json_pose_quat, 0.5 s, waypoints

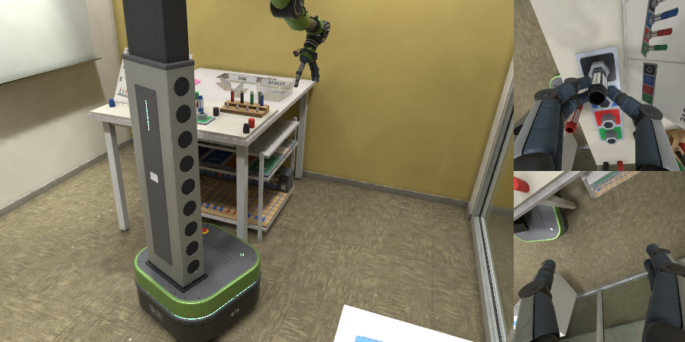R 601 -101 974, 0 0 -100, 100 0 0, 126, tips 0 -75 146, 12 74 147, -12 74 147. L 205 515 885, -3 0 -100, 100 9 -3, 18, tips 0 17 145, 12 -19 147, -12 -17 146. Base. Camera -912 -1176 1437, 66 60 -45, 68 -74 2
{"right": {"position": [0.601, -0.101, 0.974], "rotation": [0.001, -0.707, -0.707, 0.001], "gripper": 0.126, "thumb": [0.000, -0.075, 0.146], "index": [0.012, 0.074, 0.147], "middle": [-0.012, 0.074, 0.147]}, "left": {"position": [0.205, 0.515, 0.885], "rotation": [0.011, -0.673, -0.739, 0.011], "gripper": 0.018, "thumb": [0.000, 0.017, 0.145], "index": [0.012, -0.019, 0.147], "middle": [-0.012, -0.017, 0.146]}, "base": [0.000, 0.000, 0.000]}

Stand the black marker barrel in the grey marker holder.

{"right": {"rotation": [0.000, -0.707, -0.707, 0.001]}, "left": {"position": [0.204, 0.513, 0.880], "rotation": [0.014, -0.663, -0.749, 0.006], "gripper": 0.004, "thumb": [0.000, 0.008, 0.142], "index": [0.012, -0.010, 0.144], "middle": [-0.012, -0.010, 0.144]}}
